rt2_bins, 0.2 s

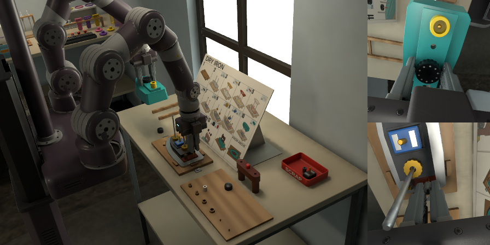R 383 -111 885, 0 0 -100, 100 0 0, 11. L 359 190 1041, 0 0 -100, -100 0 0, 42. Base. Camera -113 -1151 1664, 36 79 -51, 88 -46 -10

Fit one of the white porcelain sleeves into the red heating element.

0 128 128 120 128 128 128 255 128 128 128 128 128 128 170 128 128 128
